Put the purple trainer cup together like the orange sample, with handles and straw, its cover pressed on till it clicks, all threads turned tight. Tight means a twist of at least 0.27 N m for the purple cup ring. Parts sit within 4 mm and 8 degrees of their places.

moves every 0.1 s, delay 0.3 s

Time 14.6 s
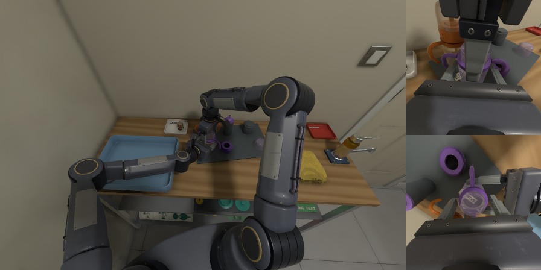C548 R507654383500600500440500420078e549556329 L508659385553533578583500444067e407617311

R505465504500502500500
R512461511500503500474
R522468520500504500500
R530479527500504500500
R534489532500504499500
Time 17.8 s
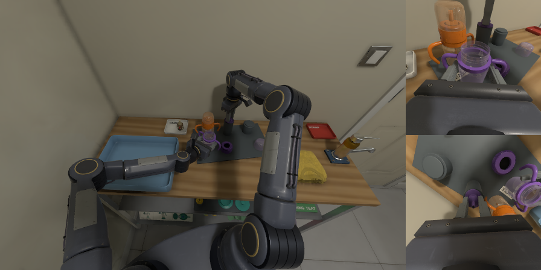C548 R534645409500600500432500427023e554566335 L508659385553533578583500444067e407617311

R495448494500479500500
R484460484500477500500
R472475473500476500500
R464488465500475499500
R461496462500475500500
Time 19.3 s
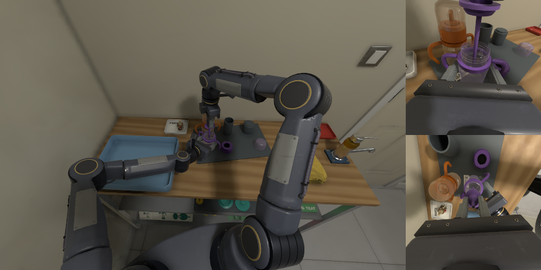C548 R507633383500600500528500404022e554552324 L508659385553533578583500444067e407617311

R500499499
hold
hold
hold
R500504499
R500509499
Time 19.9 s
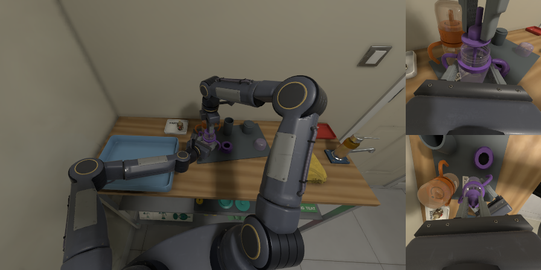C548 R507640383500600500529500404022e554555326 L508659385553533578583500444067e407617311

R500511499
R500509499
hold
R500501498
hold
hold
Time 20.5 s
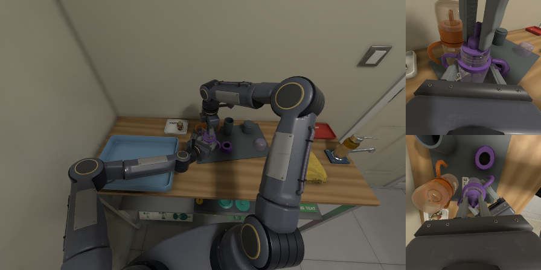C548 R507645383500600500529500404022e554556328 L508659385553533578583500444067e407617311

R499499499500500500519
hold
hold
hold
hold
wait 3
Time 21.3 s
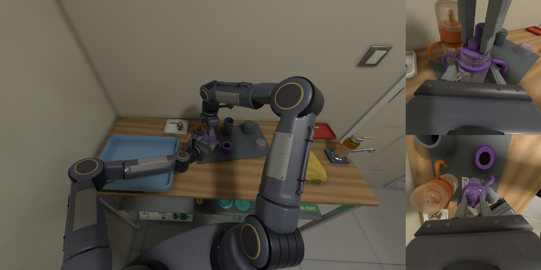C548 R507645383500600500529500404035e554556328 L508659385553533578583500444067e407617311

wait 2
R506490498
R515482496500499500500
R530484494500497500500
R541494493500495500540
R542512493500494500500
R535528494500494500500
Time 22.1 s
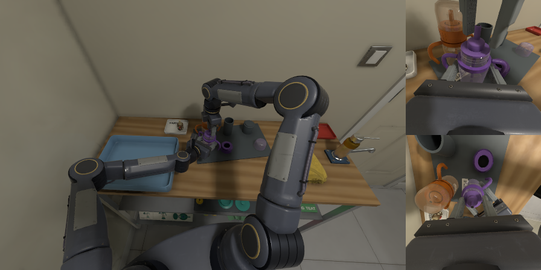C548 R510641383500600500530500405041e556554325 L508659385553533578583500444067e407617311

R523540495500494500500 L499499499
R512542497500495500500
R505535498
R501524498
R500511499
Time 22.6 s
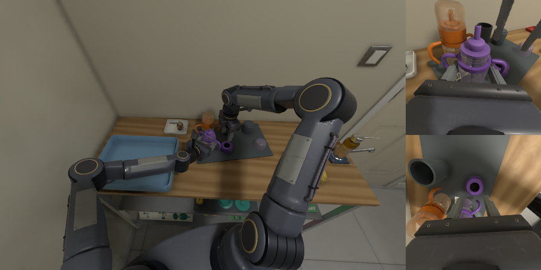C548 R528650380500600500539500408057e565554322 L508659385553533578583500444067e407617311

hold
hold
hold
hold
R500510499
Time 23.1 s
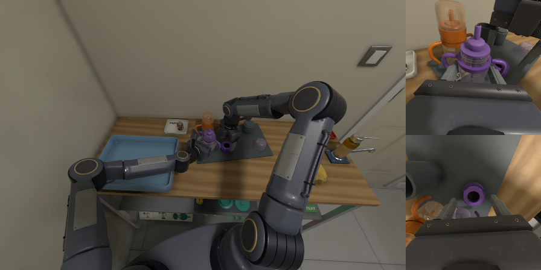C548 R530662380500600500541500409081e566558326 L508659385553533578583500444067e407617311

R500521499
R500523498
R500516499500500500479
R499508499
R500503499
hold
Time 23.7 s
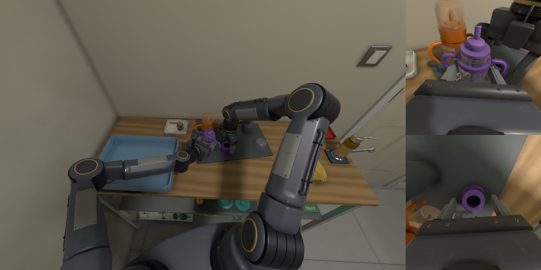C548 R530668380500600500541500409081e565561329 L508659385553533578583500444067e407617311

hold
hold
hold
hold
R499489499501499500500
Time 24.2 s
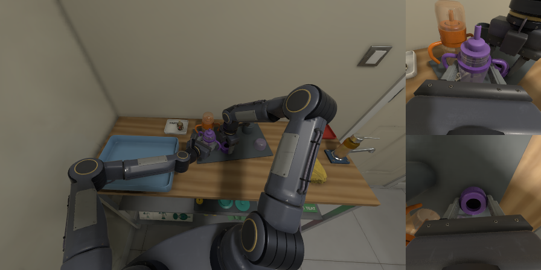C548 R530671380500600500541500409062e565563330 L508659385553533578583500444067e407617311

R499478499501497500500
R498465499500491500500
R497456499500485500500
R495450499500479500500
R493451499500477500500
R488452501500475500500
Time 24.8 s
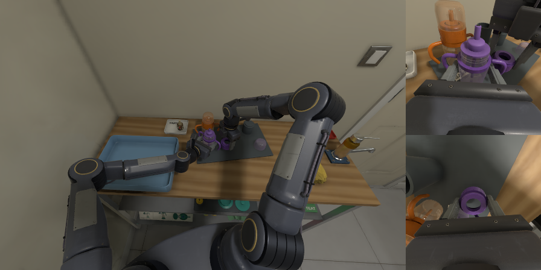C548 R530660380500600500550500413062e566559326 L508659385553533578583500444067e407617311

R481454502500474499500
R469466503500475499500
R460481504500477500500
R458499505499482500500
R465512504500487500500e485517523
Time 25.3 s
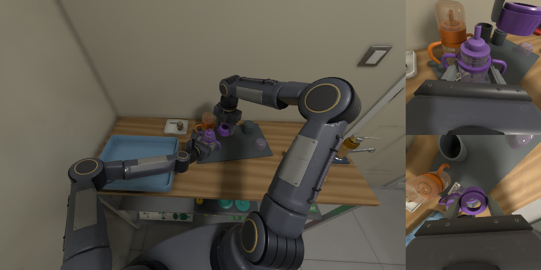C548 R523636381500600500582500443062e566552319 L508659385553533578583500444067e407617311

R479518501500493500500
R494517499
R500510499
hold
hold
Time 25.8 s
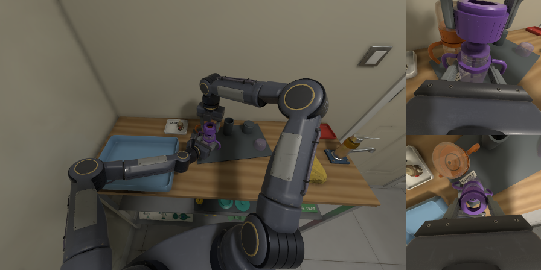C548 R507639383501600499594499465062e559558328 L508660385553533578583500444067e407617311

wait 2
R499503499
R499508499
R500512499
R500514499
R500512499
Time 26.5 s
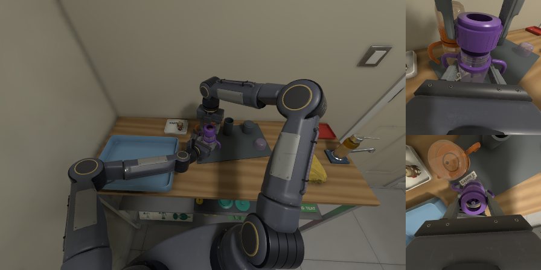C548 R507642383500600500594500465062e558559329 L508659385553533578583500444067e407617311

R500509499
R500504499
hold
hold
R500500499501514500496
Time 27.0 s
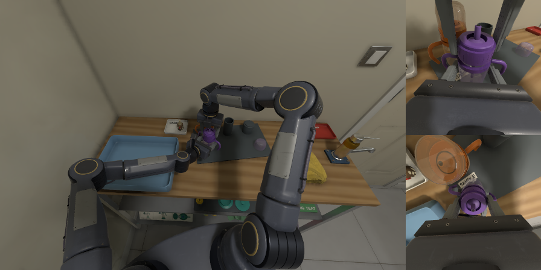C548 R507648383500600500594500465062e558561331 L508660385553533578583500444067e407617311

R500501499501529500500
R500501499500542500500
R500501499500549500500
R500501499500553500500
R500501499500553500500
R500501499500555500500
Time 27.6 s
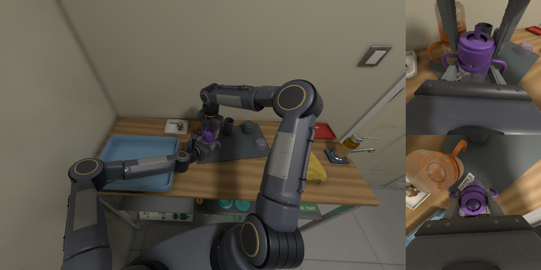C548 R507648384500600500575500434062e556559330 L508660385553533578583500444067e407617311

R500501499501555500500
R499501499501553500500
R499501499500553500500
R500500499500553500500
R500500499501555500500e491497497
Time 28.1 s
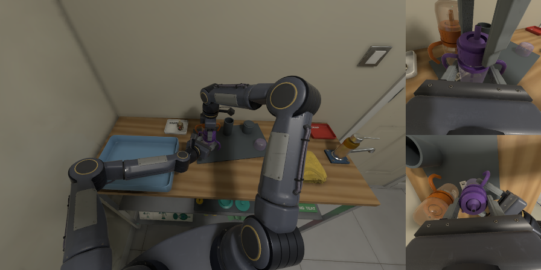C548 R507648383500600500487500401062e551555328 L508660385553533578582500443067e407617311

R500500499501554500500
R500500499500553500500
R500500499500554500500
R499500499501554500500
R499500499501554500500
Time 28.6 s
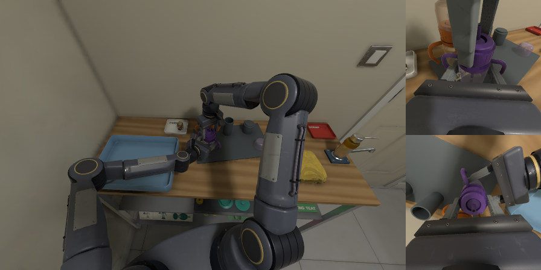C548 R507648383500600500411500455062e546552325 L508659385553533578583500443067e407617311

R499500499500554500500
R500500499500554500500
R500500499500553500500
R500500499500553500500
R500500499500553500500
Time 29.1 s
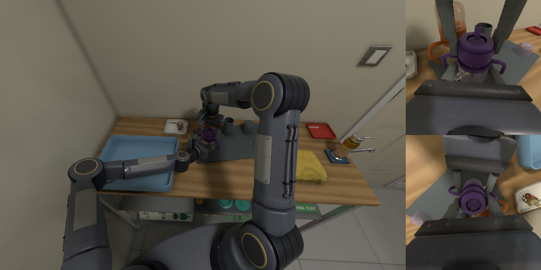C548 R507648383500600500413500549062e539550323 L508659385553533578583500444067e407617311

R500500499500553500500 L500499499501500499500
R500500499500553500500
R499500499500552500500
R499500499500553500500e485501498 L499499499500500500500
R499500499500553500500
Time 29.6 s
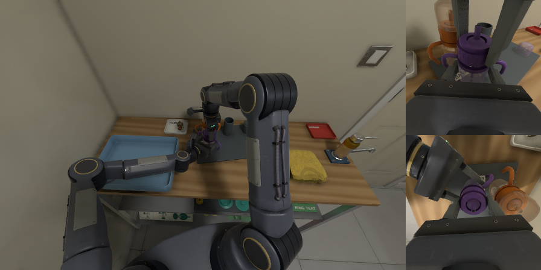C548 R507648383500600500493500600062e531548320 L508659385553533578582500443067e407617311

R500500499500550500500
R500500499500532500500
hold
hold
R500500499500500500500
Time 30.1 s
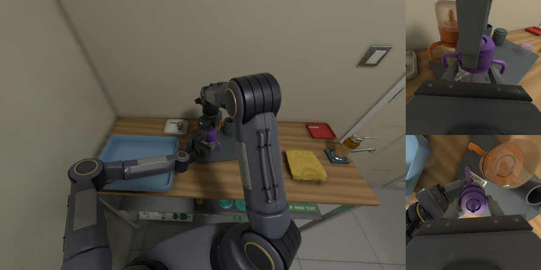C548 R507648383500600500578500563062e523548318 L508659385554532578582500443067e407618311

R500500499500500500510
hold
hold
hold
hold
hold
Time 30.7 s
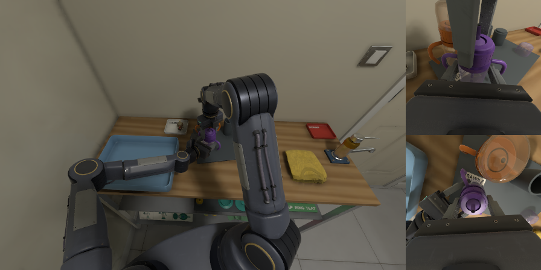C548 R507648384500600500583500555063e522548318 L508659385554532578582500443067e407618311

R500499499500498500500
R500498499500486500500
R500497499500473500500
R500498499500460500500
R500499499500453500500
R500499499500449500500
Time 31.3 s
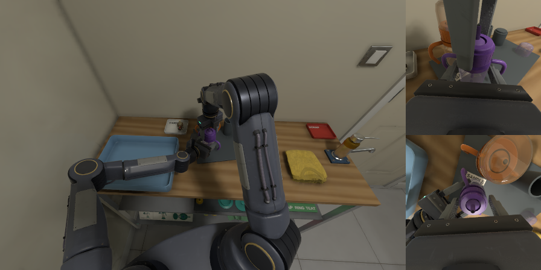C548 R507649383500600500579500562072e523548318 L508659385554532578582500443067e407618311

R500499498500448500500
R500499498500448500500
R500499499500448500500
R500499499500449500500
R500499499500448500500
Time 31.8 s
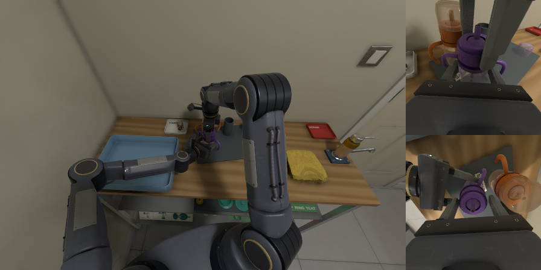C548 R507648383500600500506500600072e530548320 L508659385554532578582500443067e407618311

R500499499500448500500e517505507
R500499499500448500500
R500499499500448500500
R500499499500449500500
R499499499500448500500
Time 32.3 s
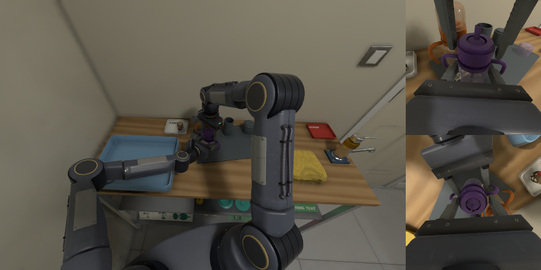C548 R507648383500600500423500563072e537550323 L508659385554532578582500443067e407618311

R500499499500449500500
R500500498500449500500
R500500498500449500500
R499499499500448500500
R499499499500448500500
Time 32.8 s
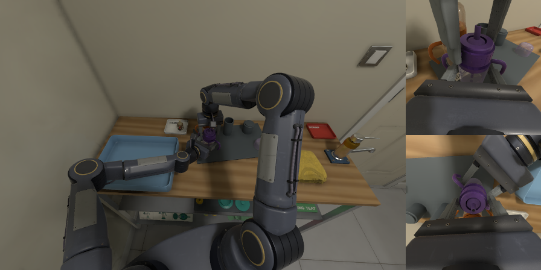C548 R507648384500600500404500473072e544552325 L508659385554532578582500443067e407618311

R500499499500448500500
R500499499500449500500
R500499499500448500500
R500500499500450500500
R500500499500459500500
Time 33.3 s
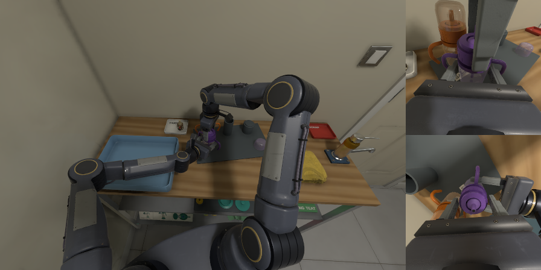C548 R507648383500600500465500406072e550555327 L508659385554532578582500443067e407618311

R500499499501468500486
R499499498501481500500
R499499498500490500500
R499499499500496500500
R500499499
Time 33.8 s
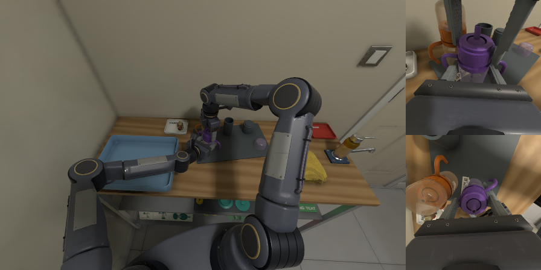C548 R507648384500600500544500410072e554558329 L508659385554532578582500443067e407618311

hold
L500499498
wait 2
R500499499500514500500
R500499499500530500500e496499501
R500499499500542500500
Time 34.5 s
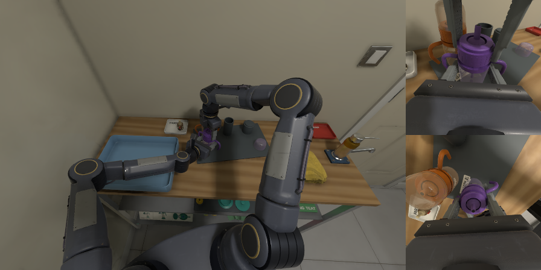C548 R507648383500600500552500414062e554558329 L508659385553532578583500444067e407618311

R500500499500549500500
R499499499500553500500
R499499499500554499500
R499499499500554500500
R500500499500555500500
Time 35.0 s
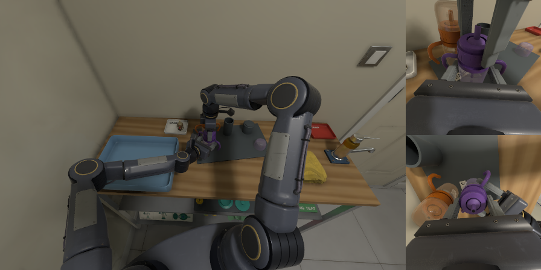C548 R507649383500600500487500401062e552556328 L508660385554533578582500443067e407618311

R500500499500554500500
R500500499500554500500
R500500499500554500500
R500500499500555500500
R499500499500555500500e489498498
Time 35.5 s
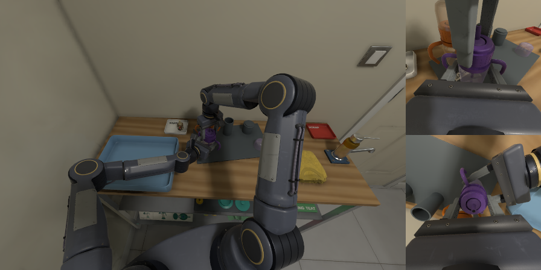C548 R507649383500600500410500456062e546553326 L508660385554532578582500443067e407618311

R499500499500554500500
R499500499500553500500
R499500499501554500500
R499500499501555500500
R499500499501555500500
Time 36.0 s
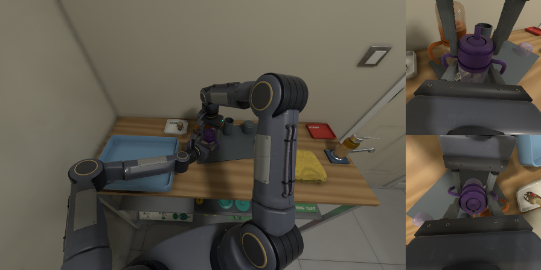C548 R507649383500600500414500552062e539550324 L508660385554532578582500443067e407618311

R500500499500554500500
R500500499501552501500
R500500499501546500500
R499500500500538500500
R499500500500529500500
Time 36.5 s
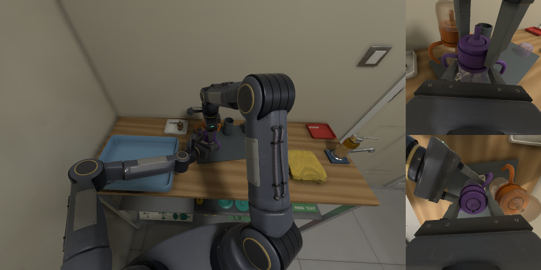C548 R507649383500600500498500600062e531549321 L508660385554532578582500443067e407618311

R500500499501522500500
R500500499501516500500
R500499499500512500500
hold
R500499500501504500500
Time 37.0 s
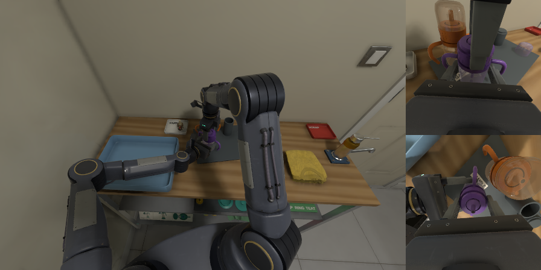C548 R507649383500600500552500585062e526548319 L508660385554532577582500443067e407618311

hold
hold
R500499499500502500512
hold
hold
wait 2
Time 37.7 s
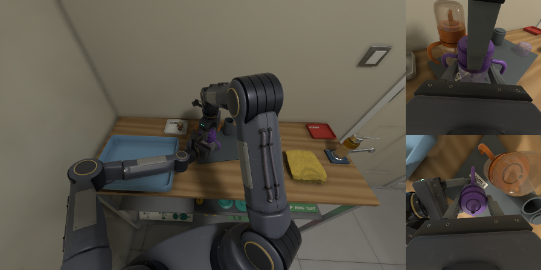C548 R507649383500600500557500582061e525548319 L508660385555532577581500442067e407618311

hold
hold
hold
hold
R501500499
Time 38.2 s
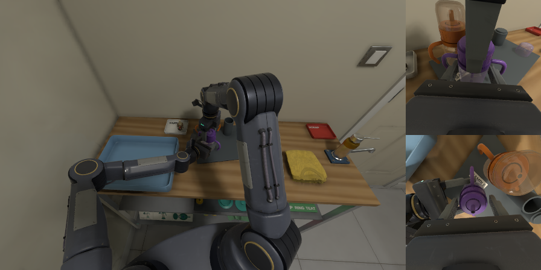C548 R507649383500600500559500581073e525548319 L508660385553532578583500444067e407618311

hold
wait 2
R501488499
R504476499
R519473499
R536478499500500500507
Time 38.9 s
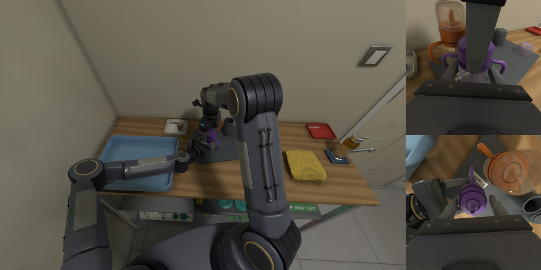C548 R507649383500600500559500581073e525548319 L508660385554532578582500443067e407618311

R548485499e528493494
R552491499
R552495499
R553497499
R551499499
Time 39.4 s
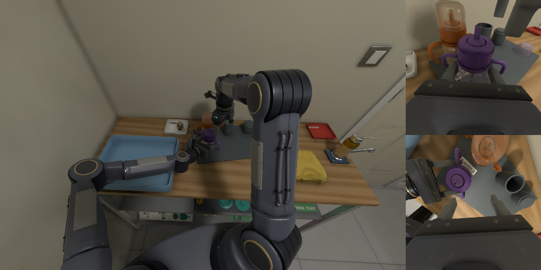C548 R523638384500600500559500581080e534543315 L508659385554532578582500443067e407618311

R551501499
R552505499
R551509499500499500500
R548516499
R543524499
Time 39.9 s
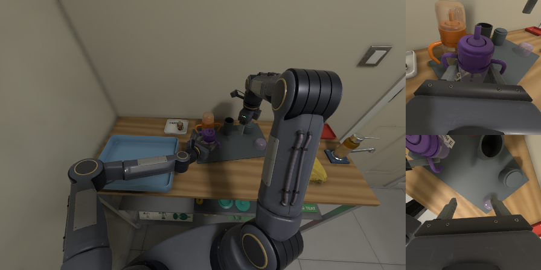C548 R551638384500600500559500581080e546543314 L508659385554532578582500443067e407618311

R534532499
R524536499
R513532499
R505522499
R500511499
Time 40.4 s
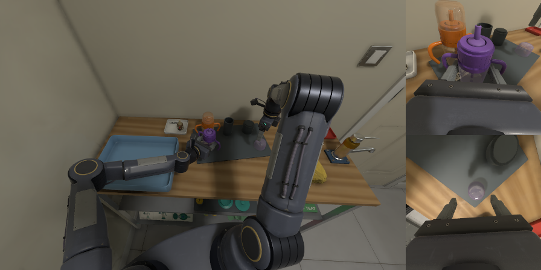C548 R573650384499600500558501581080e554548319 L508659385554533578582500443067e407618311

hold
hold
hold
hold
hold
hold
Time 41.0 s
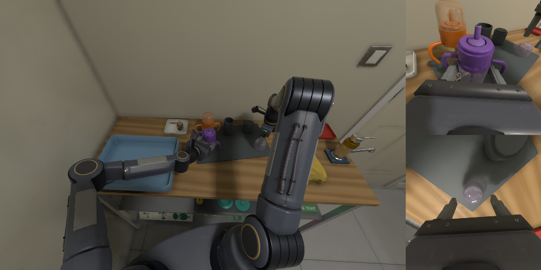C548 R576659384500600500558500581080e555553324 L508659385554532578582500443067e407618311

R499498499
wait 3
R499507499
R498516500
R498521500
R498520499
R499517499
R499512499501500500473
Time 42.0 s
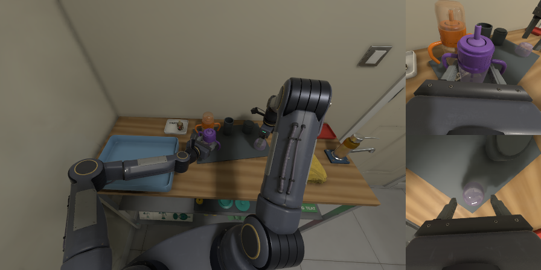C548 R575662384500600500558500581080e555555326 L508659385554532578582500443067e407618311

R500506499
hold
hold
hold
hold
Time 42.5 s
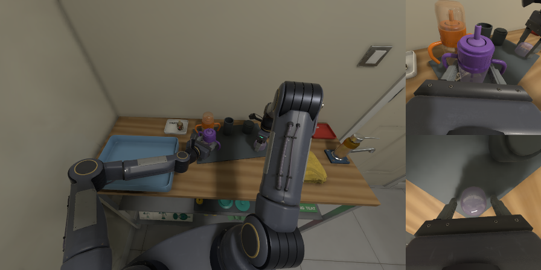C548 R575670384500600500558500581080e555558330 L508659385554532578582500443067e407618311

hold
hold
hold
R499488499
R498476499500498499500
R496463498500491499500
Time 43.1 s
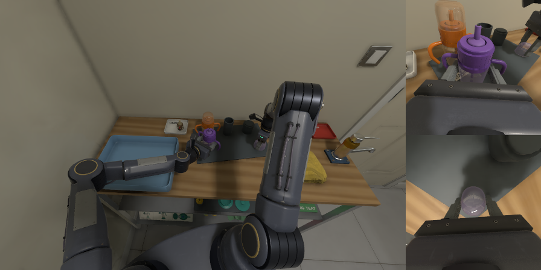C548 R575670384500600500558500581057e555558330 L508659385554532578582500443067e407618311

R492456498500483500500
R486450499500477500500
R480451499500473500500
R473457498499471500500
R465461498499468500500
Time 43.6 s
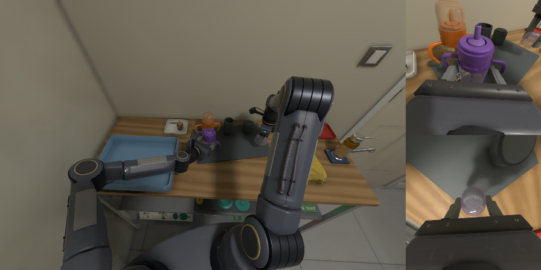C548 R574657384500600501547499588057e555552323 L508659385554532578582500443067e407618311

R458470498500467500500
R453477498500466500500
R450486498500466500500
R448492499500467500500
R448497498500469500500
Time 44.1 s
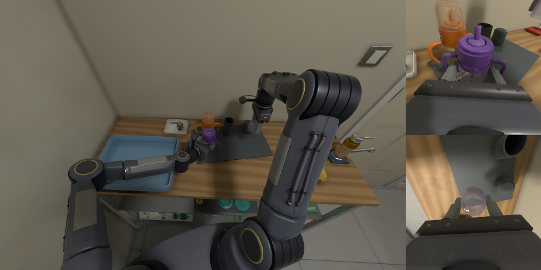C548 R558635384500600501494499600057e553543313 L508659385554532578582500443067e407618311

R446499498500470500500e489504508
R448500498500473500500
R449501499500476500500
R449503498500482501500
R454506498500490500500
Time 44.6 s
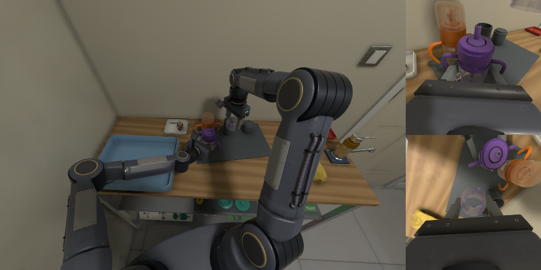C548 R530631384500600500438500578057e548543313 L508659385554532578582500443067e407618311

R472511498500496500500
R489515498
R499510499
hold
hold
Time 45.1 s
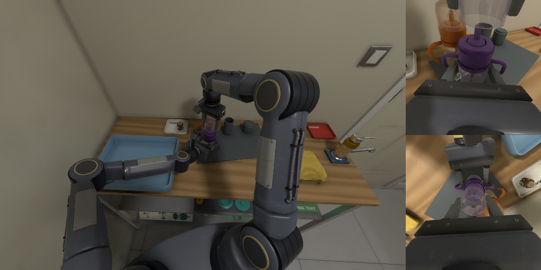C548 R507634383501600500419501558057e539546318 L508659385554532578582500443067e407618311

hold
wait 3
R501500499
hold
hold
hold
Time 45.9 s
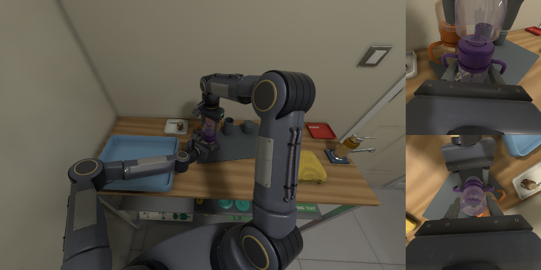C548 R507637383500600500419500558059e538546319 L508659385554532578582500443067e407618311

R500504498
R500509498
R500511498
R500509499
R500505499
hold
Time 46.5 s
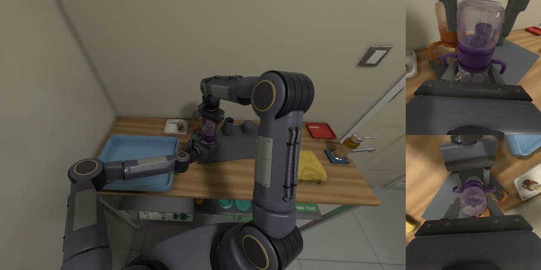C548 R507640383500600500419500558059e538547319 L508659385554532578582500443067e407618311

hold
R500501499
R500503499
R500505499
R500507499
R500509499
R500510499
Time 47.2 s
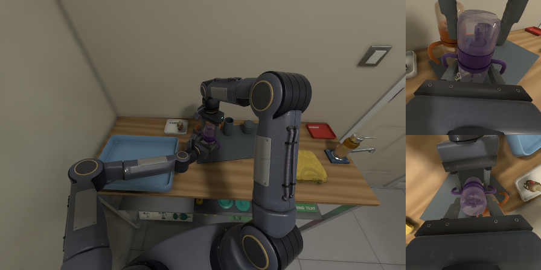C548 R507642383500600500419500558059e538547320 L508659385554532578582500443067e407618311

hold
hold
hold
R500504499
R500499499
